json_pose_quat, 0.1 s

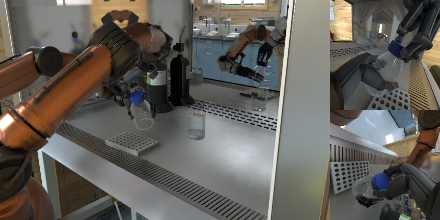R 561 41 178, 33 12 -94, -55 83 -9, 42, tips 12 9 104, 20 64 105, 5 64 105, -8 36 47. L 578 37 111, -49 -75 -44, -76 61 -20, 57, tips 12 -4 104, 17 -74 105, 3 -74 106, -11 -76 102. Camera -122 -777 475, 67 67 -31, 70 -71 -1
{"right": {"position": [0.561, 0.041, 0.178], "rotation": [0.178, -0.293, 0.939, 0.006], "gripper": 0.042, "thumb": [0.012, 0.009, 0.104], "index": [0.020, 0.064, 0.105], "middle": [0.005, 0.064, 0.105], "ring": [-0.008, 0.036, 0.047]}, "left": {"position": [0.578, 0.037, 0.111], "rotation": [0.433, 0.318, -0.787, 0.304], "gripper": 0.057, "thumb": [0.012, -0.004, 0.104], "index": [0.017, -0.074, 0.105], "middle": [0.003, -0.074, 0.106], "ring": [-0.011, -0.076, 0.102]}}

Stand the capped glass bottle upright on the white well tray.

{"right": {"position": [0.561, 0.042, 0.178], "rotation": [0.174, -0.142, 0.974, 0.036], "gripper": 0.027, "thumb": [0.015, 0.039, 0.098], "index": [0.018, 0.049, 0.102], "middle": [0.005, 0.050, 0.101], "ring": [-0.008, 0.035, 0.047]}, "left": {"position": [0.579, 0.036, 0.113], "rotation": [0.409, 0.359, -0.759, 0.358], "gripper": 0.042, "thumb": [0.016, -0.040, 0.097], "index": [0.017, -0.057, 0.104], "middle": [0.004, -0.062, 0.104], "ring": [-0.011, -0.071, 0.102]}}
